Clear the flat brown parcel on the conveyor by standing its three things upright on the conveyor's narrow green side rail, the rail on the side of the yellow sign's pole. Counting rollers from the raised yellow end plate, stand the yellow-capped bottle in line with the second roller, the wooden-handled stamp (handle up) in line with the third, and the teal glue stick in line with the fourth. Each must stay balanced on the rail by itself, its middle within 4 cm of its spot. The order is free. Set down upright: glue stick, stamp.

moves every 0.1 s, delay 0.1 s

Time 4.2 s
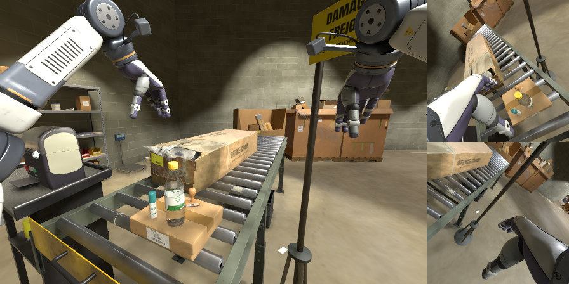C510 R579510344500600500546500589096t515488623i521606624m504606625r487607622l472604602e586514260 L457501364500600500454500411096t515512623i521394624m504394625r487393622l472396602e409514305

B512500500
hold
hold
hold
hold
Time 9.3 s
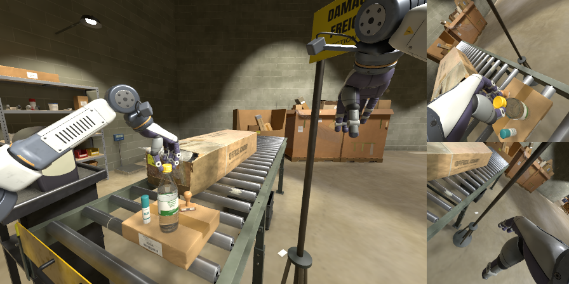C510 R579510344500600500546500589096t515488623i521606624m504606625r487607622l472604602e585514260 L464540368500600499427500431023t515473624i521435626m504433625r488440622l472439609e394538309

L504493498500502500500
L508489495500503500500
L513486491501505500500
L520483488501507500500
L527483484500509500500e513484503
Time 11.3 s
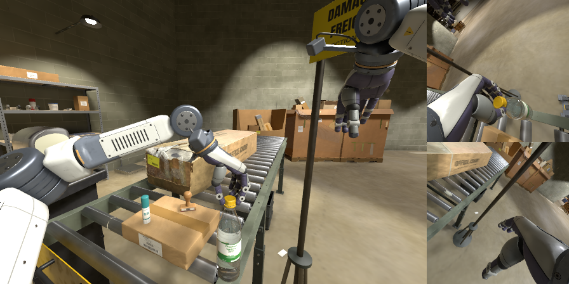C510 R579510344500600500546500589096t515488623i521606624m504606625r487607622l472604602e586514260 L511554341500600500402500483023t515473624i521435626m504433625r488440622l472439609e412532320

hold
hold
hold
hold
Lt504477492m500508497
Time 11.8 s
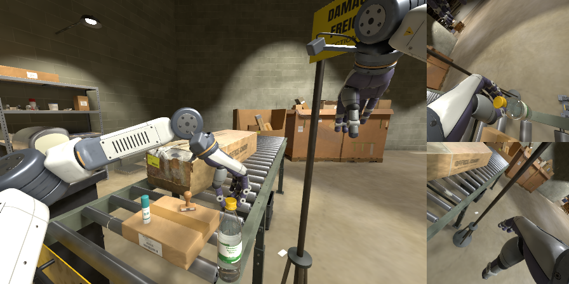C510 R579510344500600500546500589096t515488623i521606624m504606625r487607622l472604602e586514260 L511555341500600500401500483023t515473624i521435626m504433625r488440622l472439609e412532320

hold
L500498499
hold
hold
hold
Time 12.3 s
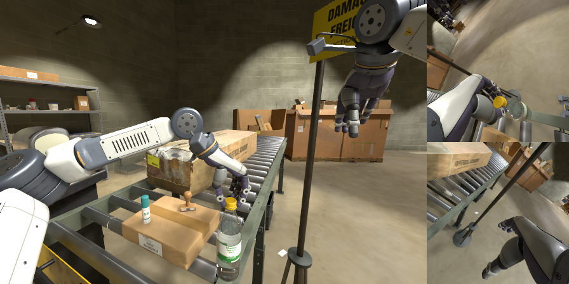C510 R579510344500600500546500589096t515488623i521606624m504606625r487607622l472604602e586514260 L511555341500600500401500483023t516472624i521435626m504434625r488440622l472439609e412532320

L500501500
L499503500499501500500
L499505500t501478493
L499504500
L500504499
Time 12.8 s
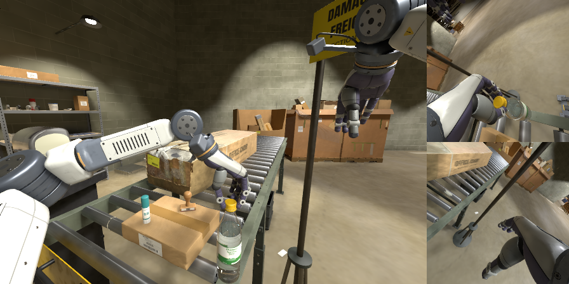C510 R579510344500600500546500589096t515488623i521606624m504606625r487607622l472604602e586514260 L511556341500600499401500484023t516473624i521435626m504434625r488440622l472439609e412533320

L500504499
L500504500
L499504500
L499504500
L500504499
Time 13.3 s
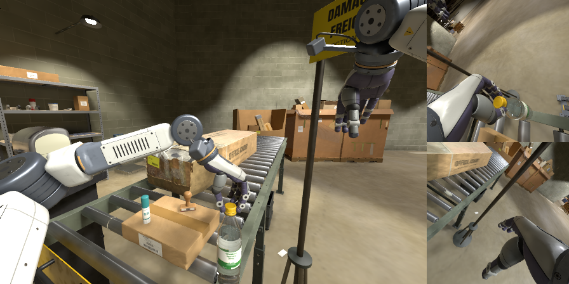C510 R579510344500600500546500589096t515488623i521606624m504606625r487607622l472604602e586514260 L511559341500600499401500484023t516473624i521435626m504434625r488440622l472439609e411534321

L500498500
hold
hold
hold
hold
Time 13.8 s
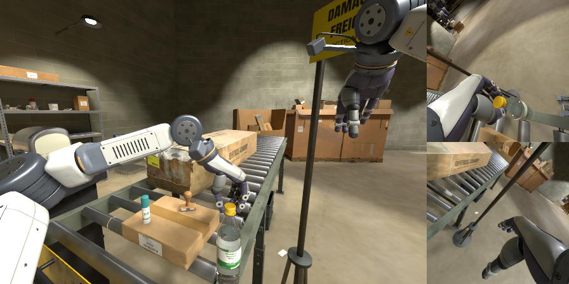C510 R580510344500600500546500589096t515488623i521606624m504606625r487607622l472604602e586514260 L511558341500600499401500484023t516473624i521435626m504434625r488440622l472439609e411534321

hold
L500500500t501487497i500509498m500504499
L500500500500501500500t500499500i500501500m500501500
Lt500502500i500498500m500498500r500498500l500498500
L500500500500501500500t500503500i500496500m500496500r500495500l500495500
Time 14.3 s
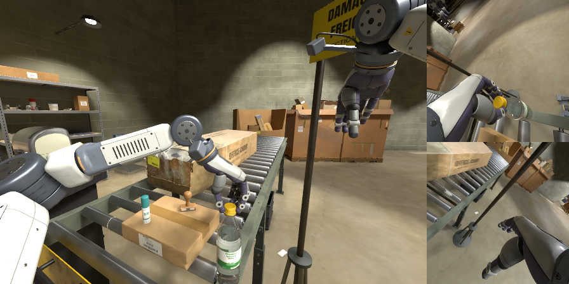C510 R579510344500600500546500589096t515488623i521606624m504606625r487607622l472604602e586514260 L511558341500600499401500484026t515474625i521434626m504433626r488440622l472439609e411534321

Lt500508499i500490499m500491499r500486500l501489500
Lt500516499i500484499m500485500r500480500l500484501
Lt500515499i500488499m500489500l500486500
Lt500507500r500490500l500489499
Lt500500501l500493499
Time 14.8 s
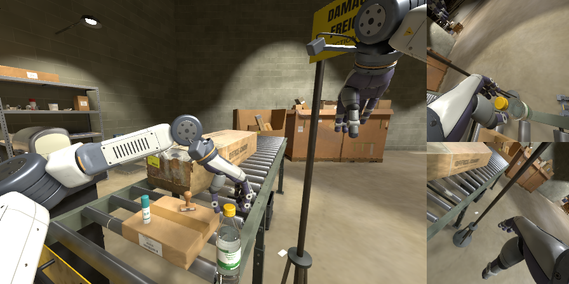C510 R579510344500600500546500589096t515488623i521606624m504606625r487607622l472604602e586514260 L511558341500600499401500485056t515490624i521418625m504419625r488420622l472421610e411534321

hold
hold
hold
L500501500
hold
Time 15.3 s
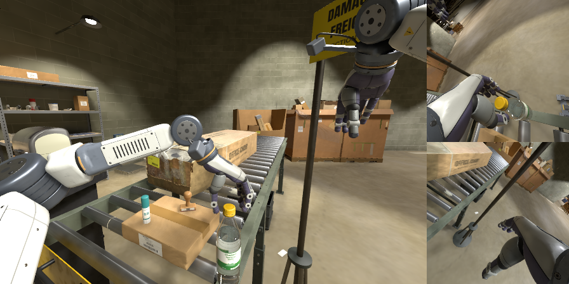C510 R579510344500600500546500589096t515488623i521606624m504606625r487607622l472604602e586514260 L511558341500600499401500485055t515489625i521418625m504418625r488418622l472416609e411534321

hold
hold
L500495500
L500490501500499500500
L497483503500497500500
L492480507500495500500
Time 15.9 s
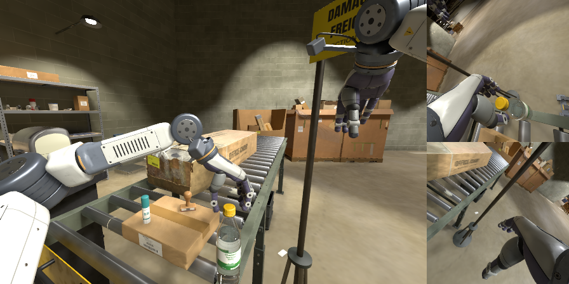C510 R579510344500600500546500589096t515488623i521606624m504606625r487607622l472604602e586514260 L511556341500600499401500484055t515488625i521418625m504418625r488417622l472416609e412533321

L482481514500494500500
L472486521500492500500e487501492
L461494528500491500500e480508490
L454501531500490500500e476513489
L449506530500490500500e473518488
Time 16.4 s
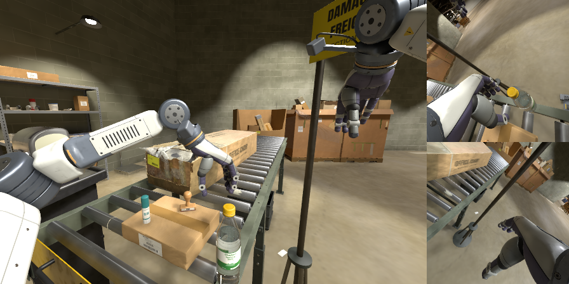C510 R580510344500600500546500589096t515488623i521606624m504606625r487607622l472604602e585514260 L499550350500600499404500472055t515488625i521418625m504418625r488417622l472416609e405535317

L447509527501490500500
L446510524501490500500
L445511523500490501500
L445511523500489501500
L445511522500489500500
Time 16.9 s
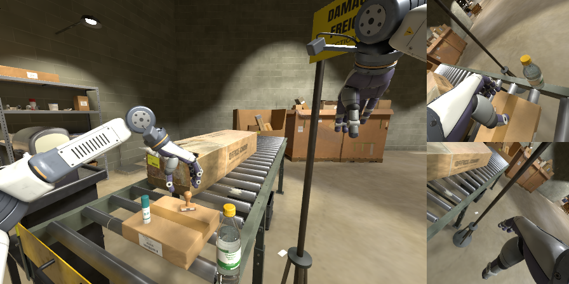C510 R579510344500600500546500589096t515488623i521606624m504606625r487607622l472604602e586514260 L473554363500600500410500456055t515488625i521418625m504418625r488417622l472416609e392546311

L446511522501490500500
L446511522500490500500
L453512519500491501500
L461511516500492501500
L474509511501495501500
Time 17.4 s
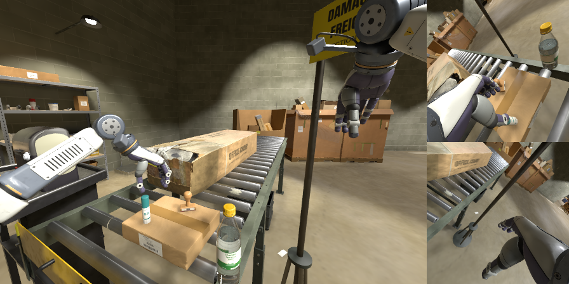C510 R579510344500600500546500589096t515488623i521606624m504606625r487607622l472604602e586514260 L448560373501600500419500442055t515488625i521418625m504418625r488417622l472416609e385555305

L485506506
L495503502500499500500
L499501501
hold
hold
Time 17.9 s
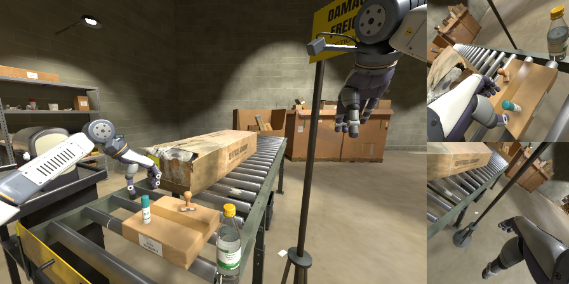C510 R580510344500600500546500589096t515488623i521606624m504606625r487607622l472604602e586514260 L442562376500600500421500439055t515488625i521418625m504418625r488417622l472416609e384556304

hold
L500504499t500495500i500505501m500505500r500505500l500505500
L500508499
L499514499t500495500i500505500m500505500r500505500l500505500
L499518499t500496500i500505500m500505500r500505500l500505500
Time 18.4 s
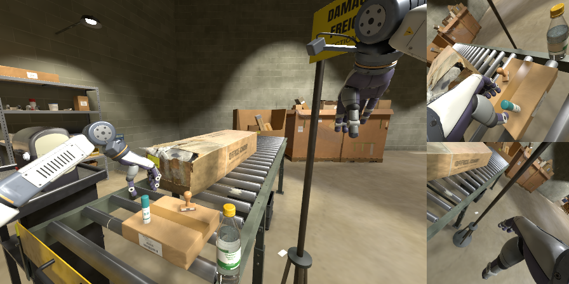C510 R579510344500600500546500589096t515488623i521606624m504606625r487607622l472604602e586514260 L442565375500600500421500439046t515484625i521423626m504423625r488422622l472420609e384558304

L499521499t500496500
L500520499m500501500
L500516500t500489498i499506499m500503499
L500510500t499499500i500501500m500501500
L500506500
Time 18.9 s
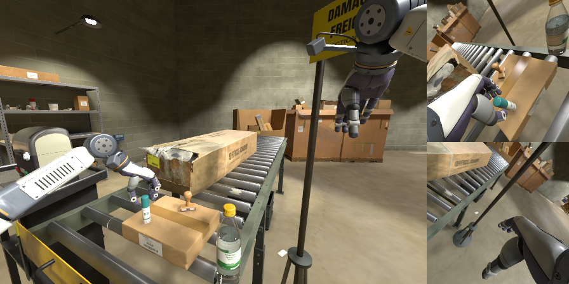C510 R579510344500600500546500589096t515488623i521606624m504606625r487607622l472604602e586514260 L442573375500600500421500439032t515475624i521429625m504428625r488426622l472424609e382561301

Lm500499500
Lt500502500i500499500m500499500
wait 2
Lt500494500i500506500m500505500r500506500l500505500
hold
Li500506500m500505500r500506500l500505500
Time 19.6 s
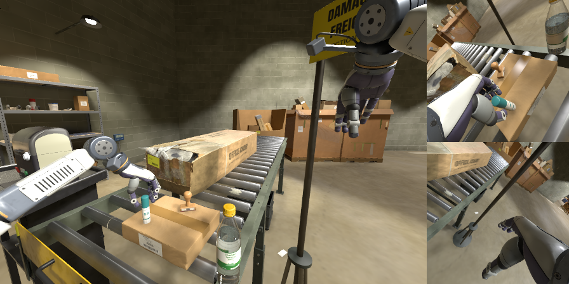C510 R579510344500600500546500589096t515488623i521606624m504606625r487607622l472604602e586514260 L442574375500600500421500439030t515476625i521431626m504430625r488430622l472428609e381561301

Lt500495500i500506500m500505500r500506500l501505500
Lt500495500i500506500m500505500r500506500l501505500
Lt500495500i500506500m500505500r500506500l500505500
Lt500500499i500501500m500505500r500506500l500505500
Lm500505500r500506500l500505500
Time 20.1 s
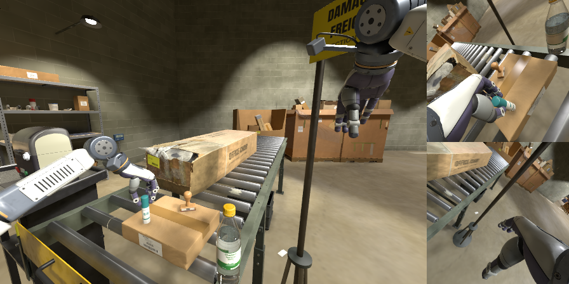C510 R579510344500600500546500589096t515488623i521606624m504606625r487607622l472604602e586514260 L442574375500600500421500439020t515472625i521437626m504437625r488439622l472435609e381561301

Lt500497499i500503499m501500500l500507500
Lt501488498i499507498m500500499l500505500
Lt502481495i499510497m500502498
Lt502481495i499511497m500504498
L501498500t502486496i500510497
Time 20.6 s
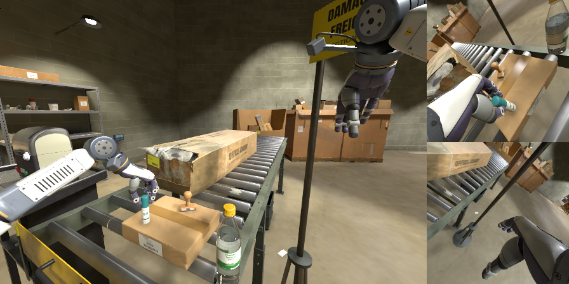C510 R579510344500600500546500589096t515488623i521606624m504606625r487607622l472604602e586514260 L442574375500600500421500439017t515470624i521437626m504437625r488443622l472442609e381561301

L501495500
L507490501500499501500i499511497
L517487501e506488506
L532486501500498500500e511481512
L545488501500497500500
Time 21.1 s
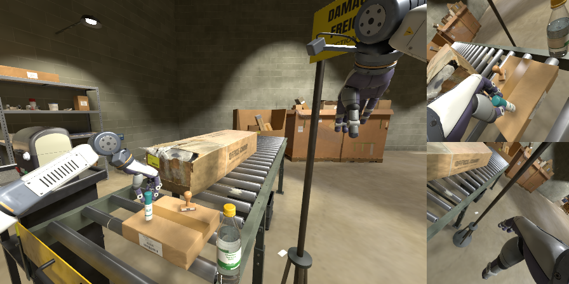C510 R579510344500600500546500589096t515488623i521606624m504606625r487607622l472604602e586514260 L448569375500600500422500438017t515470624i521437626m504437625r488443622l472442609e384557304

L556491502500497500500
L561494502500497500500
L562495503501496500500
L563496502501496500500e531474522
L562496502500497500500e535472521
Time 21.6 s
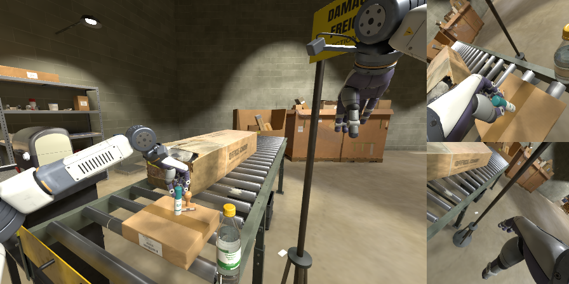C510 R579510344500600500546500589096t515488623i521606624m504606625r487607622l472604602e586514260 L476566376499600500426500433017t515470624i521437626m504437625r488443622l472442609e396546314

L562495502500497500500e539473521
L561498505500496499500e542477521
L559504509501496499500e543482520
L556511515500497500500e545487519
L552518520500497500500t502485496i500512496e547493519
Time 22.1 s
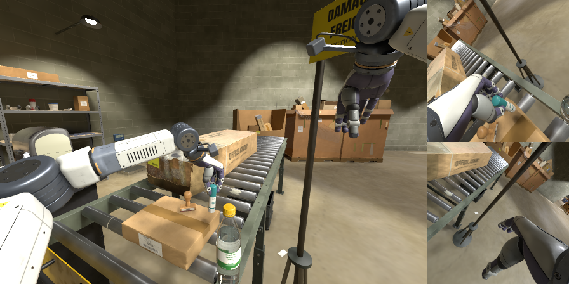C510 R579510344500600500546500589096t515488623i521606624m504606625r487607622l472604602e586514260 L505567380499600500430500429017t515470624i521437626m504437625r488443622l472442609e417535325

L550523525500497500500t502483494i500513495m500505498e549498519
L548527527501496499500t502481494i499514495m500506498e549503518
L546528528501496499500e549507516
L545530527501496500500e550511514
L538529524501497500500e545513511
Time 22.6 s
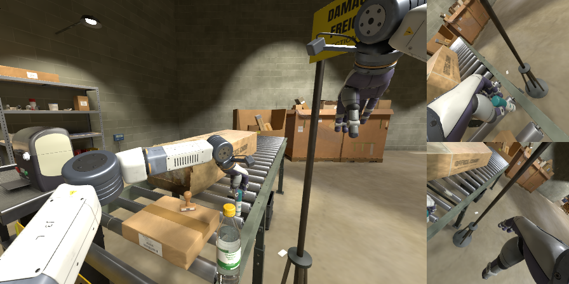C510 R579510344500600500546500589096t515488623i521606624m504606625r487607622l472604602e586514260 L529579392499600500434499425017t514470624i521438626m504438625r488443622l472442609e442536333

L529528518e534513508
L517524512501498499500
L508517506
L502510502500499500500
L500504500500500500500
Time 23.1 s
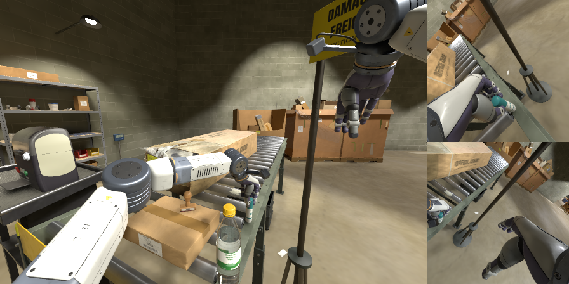C510 R579510344500600500546500589096t515488623i521606624m504606625r487607622l472604602e586514260 L538590398500600500436500423017t514470624i521438626m504438625r488443622l472442609e452541335

L500501500
hold
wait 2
L500502499
L500504499
L500506499
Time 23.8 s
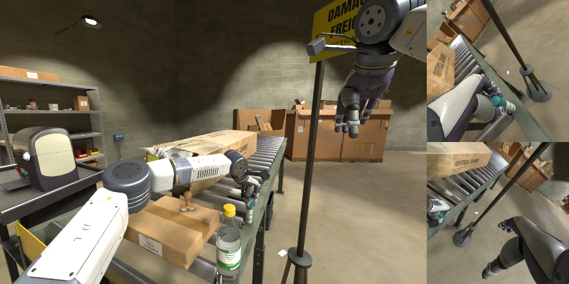C510 R579510344500600500546500589096t515488623i521606624m504606625r487607622l472604602e586514260 L538591397500600500436500423017t514470624i521438626m504438625r488443622l472442609e451542335

L500506500
L500506500
L500500500
hold
hold
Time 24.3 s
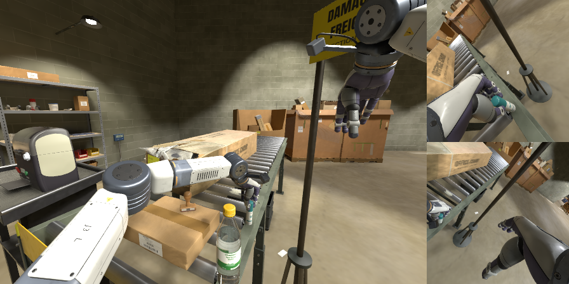C510 R579510344500600500546500589096t515488623i521606624m504606625r487607622l472604602e586514260 L538592397500600500436500423017t514470624i521438626m504438625r488443622l472442609e451542336

hold
hold
hold
L500500500500501500500t503483495i499512496m501505498
L500500500500502500500t501492498i500506498m500502499
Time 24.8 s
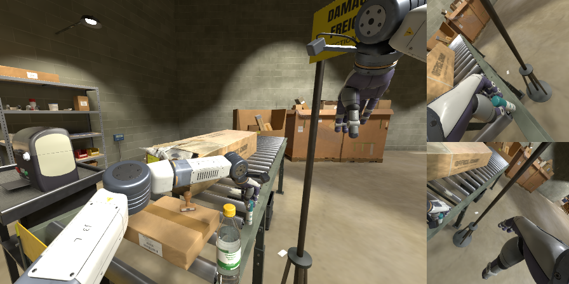C510 R580510344500600500546500589096t515488623i521606624m504606625r487607622l472604602e586514260 L538592397500600500436500423017t514470624i521438626m504438625r488443622l472442609e451542336

Lt500501500i500499500m500499500
Lt500502500i500497500m500497500r500497500l500497500
Lt500504500i500496500m500496500r500495500l500495500
Lt500512500i500487500m500488500r500484500l500484500
Lt501519500i500481499m500483500r500478500l500477500
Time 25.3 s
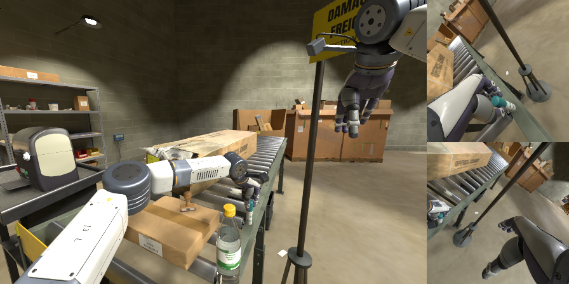C510 R579510344500600500546500589096t515488623i521606624m504606625r487607622l472604602e586514260 L538592397500600500435500424028t514475624i521432626m504432625r488437622l472435609e451543336

Lt501515500m500485500r500483500l500483500
Li500492500r500488499l501490500
L500498500t500502500i500498500l500495500
L500494500500498500500
L499487500500497500500
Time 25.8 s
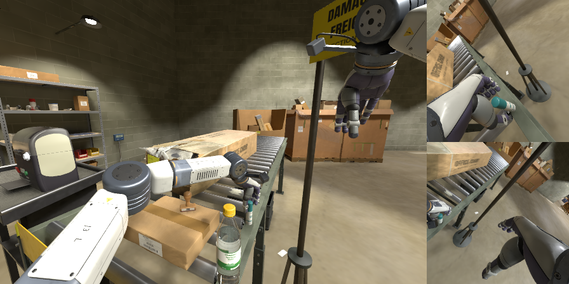C510 R579510344500600500546500589096t515488623i521606624m504606625r487607622l472604602e586514260 L538591397500600500435500424058t515490624i521417625m504417625r488417621l472415610e451542336

L496480500500495500500
L489475500500493500500
L478473500500490500500
L465476499500487500500e475482492
L453480499500484500500e465483490
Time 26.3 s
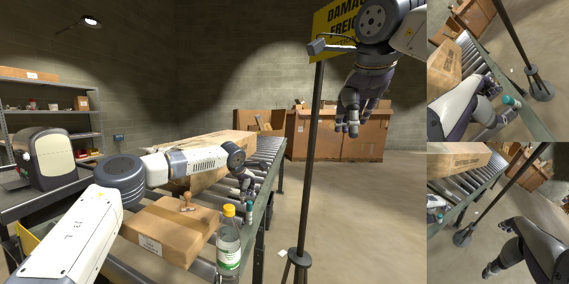C510 R579510344500600500546500589096t515488623i521606624m504606625r487607622l472604602e586514260 L530580397500600500446500416058t515490624i521417625m504417625r488416621l472415610e446536333

L446484498499483500500e460487488
L443487498499483500500e460491488
L443487497499484500500
L442486497500484500500
L442487496500483501500
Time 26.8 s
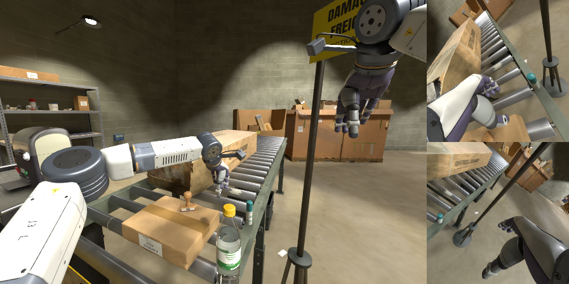C510 R579510344500600500546500589096t515488623i521606624m504606625r487607622l472604602e586514260 L503573396501600500472500404058t515490624i521417625m504417625r488416621l472415610e426532327

L443487496500483501500e465499484
L447488496499484501500e470498484
L453490497499486500500e474500486
L463493497500489500500
L476497498500493501500
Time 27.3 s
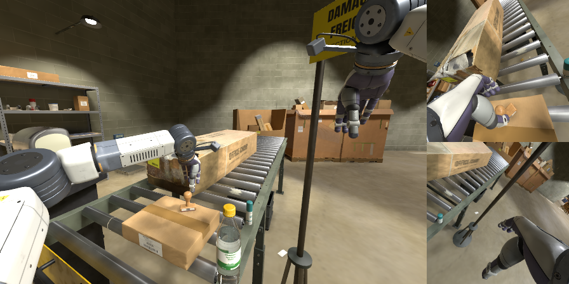C510 R579510344500600500546500589096t515488623i521606624m504606625r487607622l472604602e586514260 L479568394501600500497500400058t515490624i521417625m504417625r488416621l472415610e411532320

L488499499500496501500
L496500500
hold
hold
hold
L500505500t500494500i500505500m500505500r500505500l500504500
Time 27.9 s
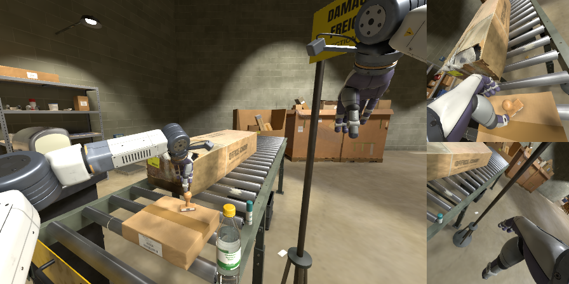C510 R579510344500600500546500589096t515488623i521606624m504606625r487607622l472604602e586514260 L475568394500600500500500400058t515490624i521417625m504417625r488416621l472415610e410533319

L500511500
L500520500i500505500m500505500r500505500
L500524500i500501500m500501500r500503500l500503500
L499523500t501492499i500504500m500502500
L500516500t500497500i500502500
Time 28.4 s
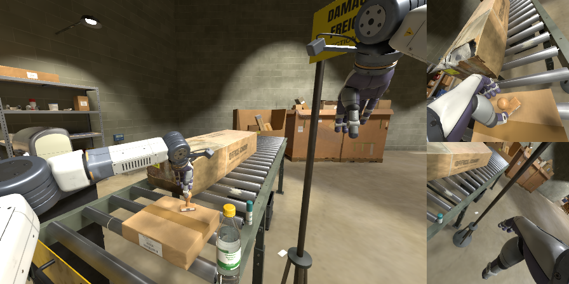C510 R579510344500600500546500589096t515488623i521606624m504606625r487607622l472604602e586514260 L475576394500600500500500400045t515483624i521422625m504422625r488423621l472420610e408536320

L500508500t501490498i500506499m500504499
Lt500503500i499500500m500501500
Li500499500
Lt499506501
hold
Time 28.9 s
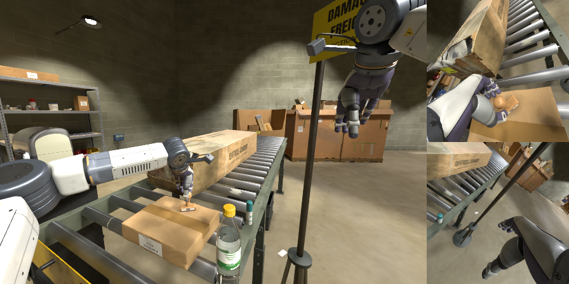C510 R579510344500600500546500589096t515488623i521606624m504606625r487607622l472604602e586514260 L475578394500600500500500400043t515482624i521424625m504424625r488423621l472421610e408537320

Lt500496500i500504500m500505500r500505500l500503500
Lt500495500
Lt500495500i500504500m500505500l500503500
Lt500496500i500504500m500505500r500504500l500504500
Lt500496500i500504500m500505500r500504500
Lt500496500i500504500m500505500r500504500l501504500
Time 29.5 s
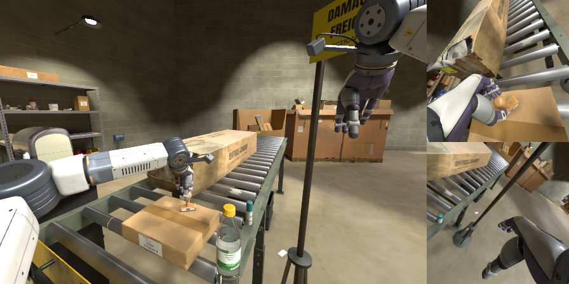C510 R579510344500600500546500589096t515488623i521606624m504606625r487607622l472604602e586514260 L475578394500600500500500400031t515477624i521430625m504431625r488429621l472426610e408537320

Lt500496500i500504500m500505500r500504500l501504500
Lt500501500i500504500m501500500r500504500l500504500
Lt500499500i500499500m500501500r500506500l500508500
Lt500491498i500502499m500502499
Lt501483495i500506498m500504498
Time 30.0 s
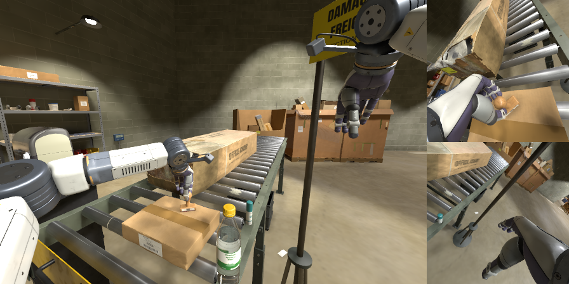C510 R579510344500600500546500589096t515488623i521606624m504606625r487607622l472604602e586514260 L475578394500600500500500400028t515476625i521432625m504434626r488436621l472434610e408537320

Lt501482495i500508498m500505498
L500498500i499509498m501507498r500501500
L500494500500499500500t501485496
L505488497500497500500e506490499
L512482493500493500500
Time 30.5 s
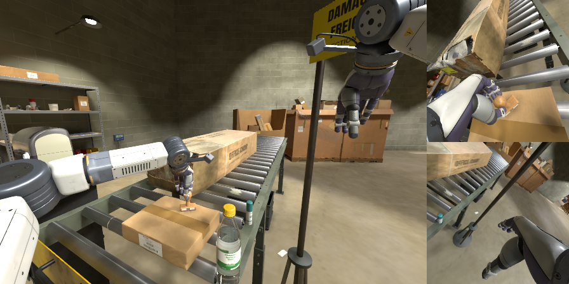C510 R579510344500600500546500589096t515488623i521606624m504606625r487607622l472604602e586514260 L475577394500600500501500400024t515473624i521432625m504434626r488439621l473436610e409536320

L524478487500488500500
L536476481500484500500
L545478476500481500500e544470506
L550480473500480500500e551469504
L550487473500479501500t501482495i500510497m500507497e555473503
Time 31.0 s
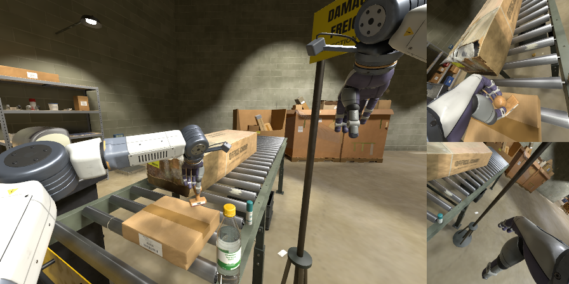C510 R579510344500600500546500589096t515488623i521606624m504606625r487607622l472604602e586514260 L490567386500600500524500403024t515473624i521433625m504434626r488439621l473436610e425524322

L548497475500479501500e555482504
L543512479500478500500e553490505
L538527483500479500500
L534541485500479500500
L532549487500479500500
